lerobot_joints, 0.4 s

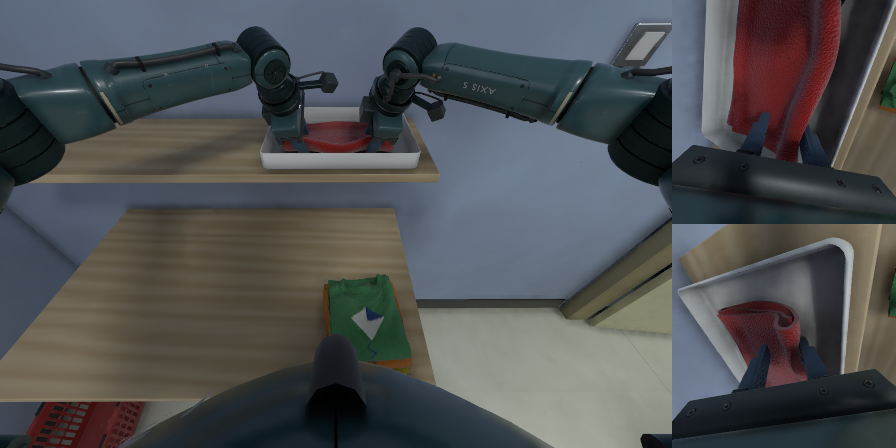R joints 99 22 -94 73 -101 66 -38, 650 -78 1155, 50 14 -85, -86 -1 -51, 40. L joints 99 22 -94 74 79 -66 -38, 647 73 1156, 50 -15 -85, -86 1 -51, 40. Torso joints 501. Base. Head 0 45. Camera 111 0 1431, 71 0 -71, 0 -100 0
{"right_j1.pos": 99.0, "right_j2.pos": 22.2, "right_j3.pos": -94.2, "right_j4.pos": 73.4, "right_j5.pos": -101.0, "right_j6.pos": 66.3, "right_j7.pos": -37.7, "right_grip.pos": 37, "left_j1.pos": 98.9, "left_j2.pos": 22.0, "left_j3.pos": -93.7, "left_j4.pos": 73.7, "left_j5.pos": 79.2, "left_j6.pos": -66.4, "left_j7.pos": -37.6, "left_grip.pos": 36, "t1.pos": 501.0, "forward.pos": 0.0, "left.pos": 0.0, "turn_left.pos": 0.0, "pan.pos": 0.0, "tilt.pos": 45.0}

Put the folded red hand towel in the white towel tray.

{"right_j1.pos": 99.8, "right_j2.pos": 21.7, "right_j3.pos": -93.2, "right_j4.pos": 72.1, "right_j5.pos": -98.0, "right_j6.pos": 69.3, "right_j7.pos": -39.4, "right_grip.pos": 40, "left_j1.pos": 99.8, "left_j2.pos": 21.4, "left_j3.pos": -92.8, "left_j4.pos": 72.3, "left_j5.pos": 82.0, "left_j6.pos": -69.6, "left_j7.pos": -39.2, "left_grip.pos": 40, "t1.pos": 501.0, "forward.pos": -0.1, "left.pos": 0.1, "turn_left.pos": 0.0, "pan.pos": 0.0, "tilt.pos": 45.0}
